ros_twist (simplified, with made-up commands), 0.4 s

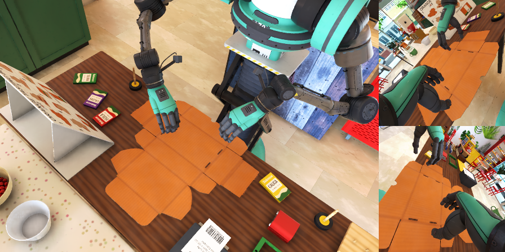R 447 -95 964, 0 1 -100, 32 95 0, 67, tips 15 6 124, 21 88 126, 4 88 125, -13 88 121, -28 91 109. L 346 103 978, 4 -7 -100, -87 48 -7, 52, tips 15 -13 124, 21 -80 125, 4 -80 125, -13 -81 122, -28 -82 109. Base. Camera 913 310 1750, -50 -34 -80, -63 78 6

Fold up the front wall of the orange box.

right_twist: {linear: {x: -0.001, y: 0.003, z: 0.001}, angular: {x: -0.01, y: 0.00, z: 0.04}}
right_gripper: {position: 0.068}
right_thumb: {thumb_x: 0.000, thumb_y: 0.000, thumb_z: 0.000}
right_index: {index_x: 0.000, index_y: 0.000, index_z: 0.000}
right_middle: {middle_x: 0.000, middle_y: 0.000, middle_z: 0.000}
right_ring: {ring_x: 0.000, ring_y: 0.000, ring_z: 0.000}
right_little: {little_x: 0.000, little_y: 0.000, little_z: 0.000}
left_twist: {linear: {x: -0.004, y: -0.002, z: 0.001}, angular: {x: 0.01, y: -0.01, z: -0.02}}
left_gripper: {position: 0.052}
left_thumb: {thumb_x: 0.000, thumb_y: 0.000, thumb_z: 0.000}
left_index: {index_x: 0.000, index_y: 0.000, index_z: 0.000}
left_middle: {middle_x: 0.000, middle_y: 0.000, middle_z: 0.000}
left_ring: {ring_x: 0.000, ring_y: 0.000, ring_z: 0.000}
left_little: {little_x: 0.000, little_y: 0.000, little_z: 0.000}
cmd_vel: {linear: {x: 0.000, y: 0.000}, angular: {z: 0.000}}
